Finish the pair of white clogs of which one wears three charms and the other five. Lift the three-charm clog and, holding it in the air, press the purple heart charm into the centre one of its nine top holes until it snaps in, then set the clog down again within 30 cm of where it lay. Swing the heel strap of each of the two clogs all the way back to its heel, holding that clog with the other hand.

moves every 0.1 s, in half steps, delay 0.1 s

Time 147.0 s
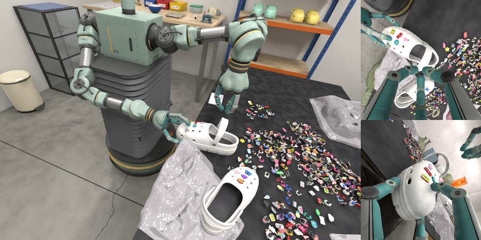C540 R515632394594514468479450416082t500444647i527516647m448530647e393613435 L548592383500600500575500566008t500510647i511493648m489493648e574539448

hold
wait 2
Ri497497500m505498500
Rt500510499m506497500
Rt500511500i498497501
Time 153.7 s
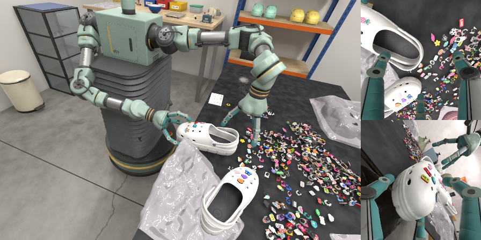C540 R515632394594514468479450416117t500431647i550529646m437537646e393613435 L568610376500600500574500568142t500581648i568460649m431459648e575546446

R495496504t500499500 L498496497m499500499
R477494510t500499500 L495496471498498501500m500501500
R452490517t500499500 L492494438497494502500
R430484525t500499500 L489496415497492502500
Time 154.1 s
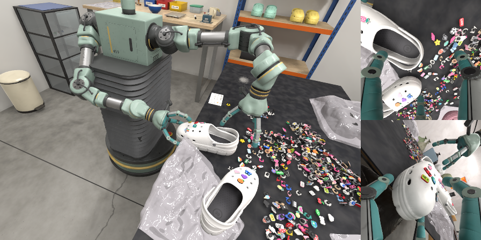C540 R514632394594514468479450416118t500430647i550529646m437537646e392613435 L568610375500600500574500568142t500583647i571459647m429459647e575547445

R415476529t500499500e411486497 L487496403497490502500t500499500
R406468533t500499500 L489496402497490502500
R402462537t500499500 L489496402495490504500e435596388
R399460539t500499500 L489496402495490504500e422566385
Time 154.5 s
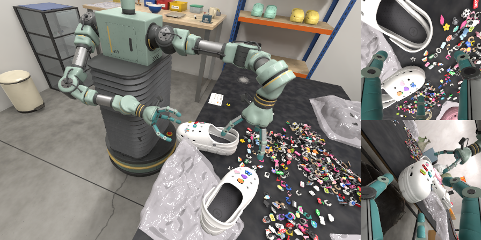C540 R501629398594514468478450416118t500429647i550529646m437537646e378612434 L567610359498600498570502571142t500582647i571459647m429459647e570563430

R403460538t500499500 L486494402494490502500e413542383
R430470527t500499500 L485492400496490501500e399518381
R461482515t500499500 L484492406496492501500
Rt500499500 L488492433497494500500
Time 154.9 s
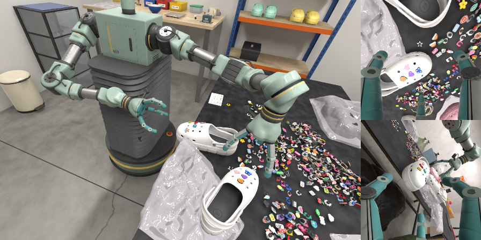C540 R486623404594514468478450416119t500427646i550529646m437537646e362608436 L565610343495600496566506575142t500582647i571459647m429459647e557572411

Rt500499500
hold
hold
hold
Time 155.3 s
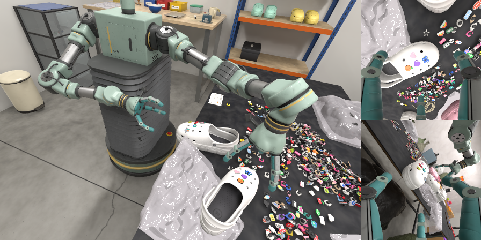C540 R484622404594514468479450416120t500426646i550529646m437537646e360608436 L564610334495600495564507577142t500582647i571459647m429459647e547570402

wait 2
L498496504
hold
L498496507
hold
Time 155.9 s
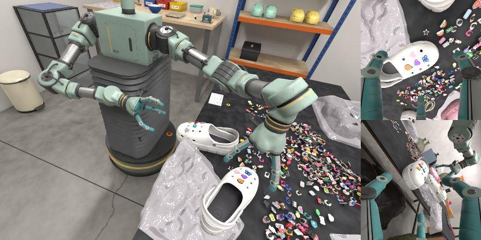C540 R484622404594514468479450416120t500426646i550529646m437537646e360608436 L564609334496600495564507577142t500582647i571459647m429459647e547570402

hold
hold
hold
L498528507500508500500
L497562510500514500500
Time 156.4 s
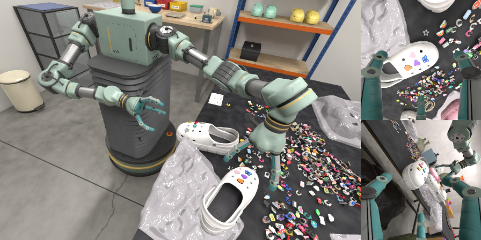C540 R484622404594514468479450416120t500426646i550529646m437537646e360608436 L564609334496600495564507577142t500582647i571459647m429459647e548570402

L499586508500514500500
L498590507
L495584504
L494576502
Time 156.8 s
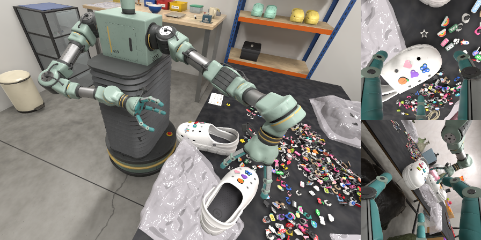C540 R484622404594514468479450416120t500426646i550529646m437537646e360608436 L564623335495600496569507572142t500582647i571459647m429459647e549576404

L494564499
L496552501
L497532502
hold
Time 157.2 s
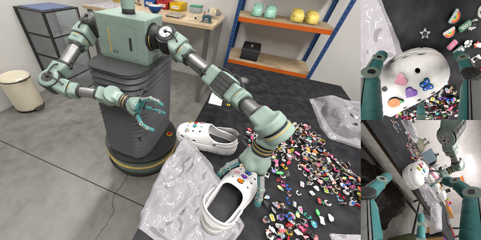C540 R484622404594514468479450416120t500426646i550529646m437537646e360608436 L564634334495600496569507572142t500582647i571459647m429459647e548581405

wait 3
Lt500495500i495503500m505502500
hold
Lt500495500
Lt500497500i497502500m503502500
Lt500497500i496502500m503502500
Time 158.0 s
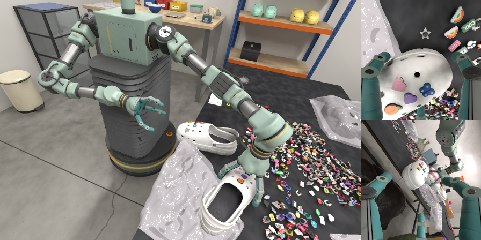C540 R484622404594514468479450416120t500426646i550529646m437537646e360608436 L564636334495600495569507572136t500576647i566462647m434462647e548582405

Lt500497500i496502500
Lt500497500i496502500m503502500
Lt500497500i497502500
Lt500497500i496502500m503502500
Lt500497500i501500500m503502499
Lt500497500
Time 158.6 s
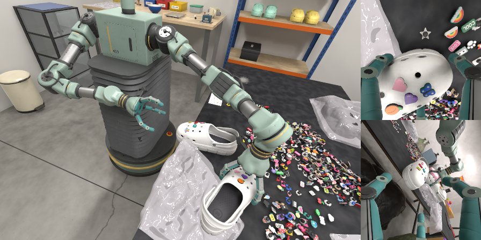C540 R484622404594514468479450416120t500426646i550529646m437537646e360608436 L563636334495600495569507572125t500571647i561465647m439464647e548582405

Lt500497500m498499500
Lm497498500
Lt500498500
Lt500498500
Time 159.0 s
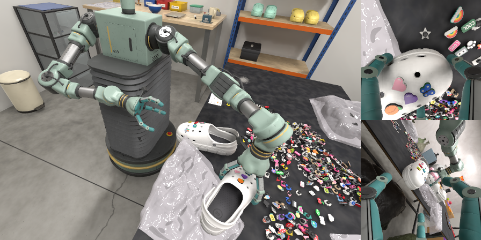C540 R484622404594514468479450416120t500426646i550529646m437537646e360608436 L564636334495600495569507572124t500566647i562464647m437464647e548582405

Lt500498500
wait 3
Li495503501m505503501
Lt500489501i481511502m519511502
Lt500476500i465520500m535520500
Lt500467497i455525495m544525495
Lt500468497
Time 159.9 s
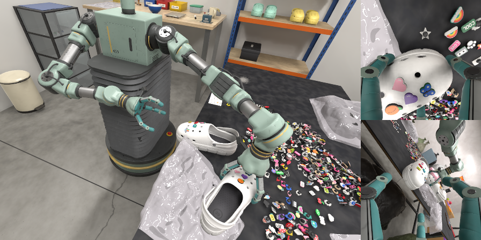C540 R484622404594514468479450416120t500426646i550529646m437537646e360608436 L564636334495600495569507572116t500563647i559467647m442467647e548582405

Lm543523495
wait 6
L498496501
hold
hold
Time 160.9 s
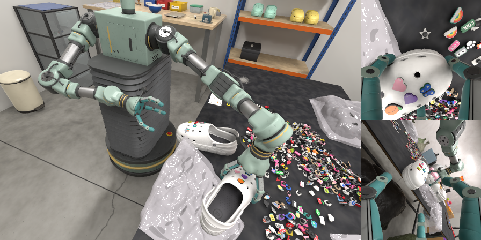C540 R484622404594514468479450416120t500426646i550529646m437537646e360608436 L564635334495600496569506572115t500562647i559468648m442468648e548582405

L497498502
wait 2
L497496500500498500500
L497496500500494500500
L496496495500490500500
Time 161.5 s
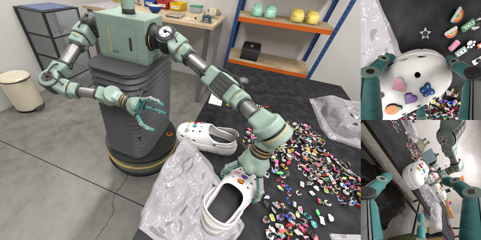C540 R484622404594514468479450416120t500426646i550529646m437537646e360608436 L564635334496600496568506573115t500562647i559468648m442468648e548582404

L496496495499486498500
L497496492499482498500
L495496491500480500500i456522495m543523495
L494496489500478500500
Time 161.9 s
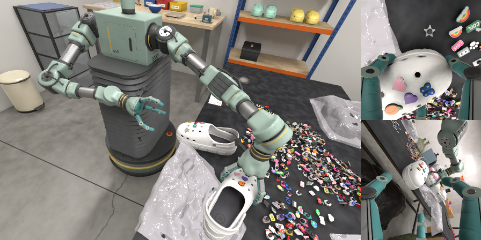C540 R484622404594514468479450416120t500426646i550529646m437537646e360608436 L563635332497600496563506578114t500562647i559468647m442467648e546582403

L494496489500478500500
L494496489499476498500
L496496488499476498500
L494496489500476500500
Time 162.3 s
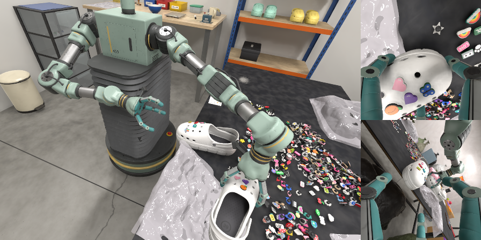C540 R484622404594514468479450416120t500426646i550529646m437537646e360608436 L563635329497600495551506586114t500562647i559468647m442467648e542580400

L494496489500478500500
L495496491500480500500
L495496491499484498500
L495496494499488498500
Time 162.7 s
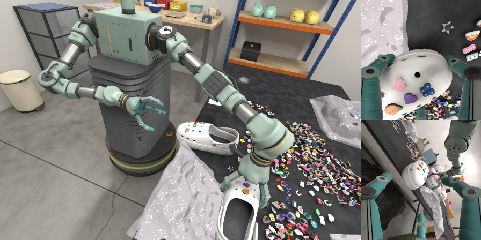C540 R484622404594514468479450416120t500426646i550529646m437537646e360608436 L562635327497600495540506591114t500562647i559468647m442467648e538577396

L496496498499490498500
L496496501
hold
Li455521495
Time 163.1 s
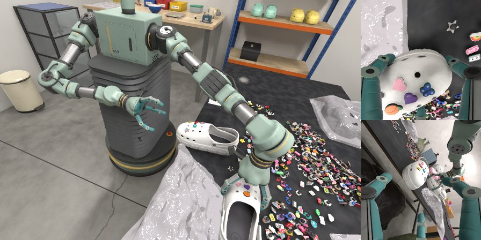C540 R484622404594514468479450416120t500426646i550529646m437537646e360608436 L562635326498600495537506593114t500562647i559468647m442467648e537576395

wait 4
L498496507
hold
hold
hold
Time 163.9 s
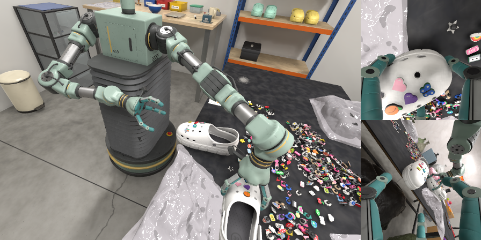C540 R484622404594514468479450416120t500426646i550529646m437537646e360608436 L562635326498600495536506593114t500562647i558467647m442467648e537576395

hold
L498476507
L493456508
L480450516498504501500
L464454529498510501500
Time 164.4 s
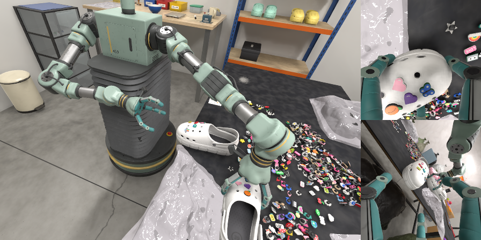C540 R484623404594514468479450416120t500426646i550529646m437537646e360608436 L562633326498600495536505593114t500562647i558467648m442467648e538576396

L450466540498514501500
L433478550500518500500m544522495
L417488560500522500500
L408498565500524500500
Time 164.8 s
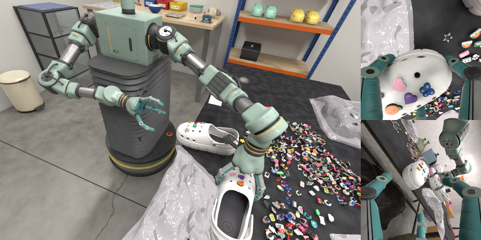C540 R484622404594514468479450416120t500426646i550529646m437537646e360608436 L555628331498600494542506591114t500562647i558467648m442467648e546581403

L414508563500524503500
L439522546
L467534526501510504500
L486536511
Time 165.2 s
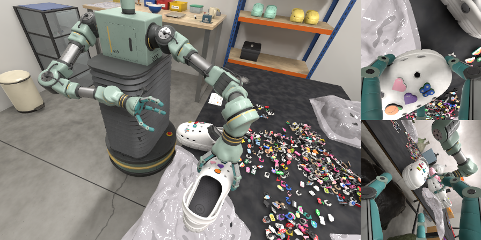C540 R484622404594514468479450416120t500426646i550529646m437537646e360608436 L541630340498600495554506584114t500562647i558467648m442467648e554585412

L495530504
L497516500498498501500
L496506495
L494500489500494500500
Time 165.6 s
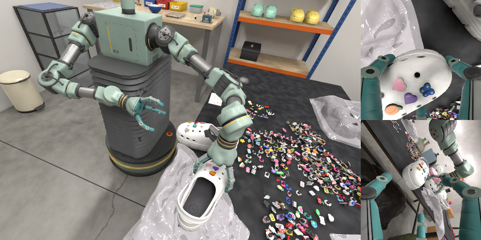C540 R484623404594514468479450416120t500426646i550529646m437537646e360608436 L540635341497600495555506584114t500562647i558467648m442467648e554587412

L494496482500492500500
L491494476500488500500
L490494472497486500500
L490496467497484500500
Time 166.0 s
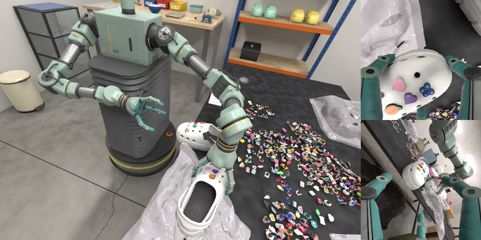C540 R484622404594514468479450416120t500426646i550529646m437537646e360608436 L539635338497600495551506586114t500562647i558467648m442467648e551588410

L491496466497484500500m544521495
L488496466500484500500
L488494466499484498500
L488494466499482498500
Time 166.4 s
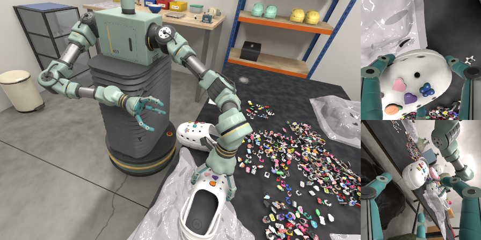C540 R484622404594514468479450416120t500426646i550529646m437537646e360608436 L538635332497600495543506590114t500562647i558467647m442467648e546588405

L488496466497484500500
L490496467497484500500
L490496467498484501500
L490496472500486500500
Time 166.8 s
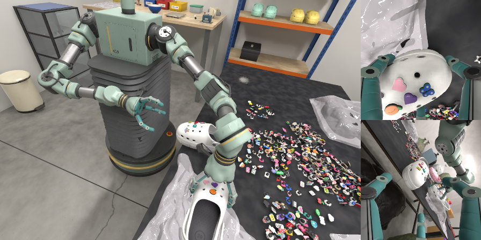C540 R484622404594514468479450416120t500426646i550529646m437537646e360608436 L536635326498600494535506594114t500562647i558467647m442467648e539587399

L491494476499488498500
L492494483499492498500
L494496489497494500500
hold
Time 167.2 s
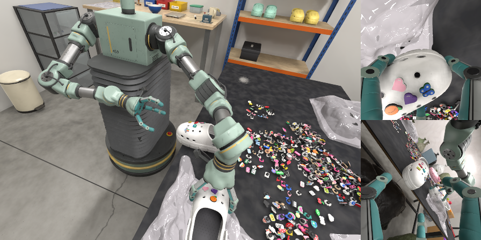C540 R484622404594514468479450416120t500426646i550529646m437537646e360608436 L535635321498600495527506596114t500561647i558467648m442467648e532585394

hold
hold
hold
hold
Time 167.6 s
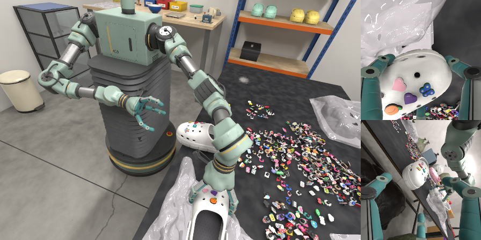C540 R484622404594514468479450416120t500426646i550529646m437537646e360608436 L535635320498600494526506596114t500562647i558467647m442467648e532585394

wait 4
L500476503t500470498i455520495
L504458505
L521446511499502498500
L545450518497504500500
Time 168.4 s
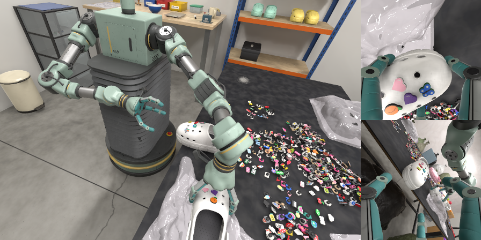C540 R484623404594514468479450416120t500426646i550529646m437537646e360608436 L535633320498600494526506596114t500561647i558467647m442467648e532584394

L569466527498508501500
L589480532498510501500
L597490536498512501500
L598496537498512501500
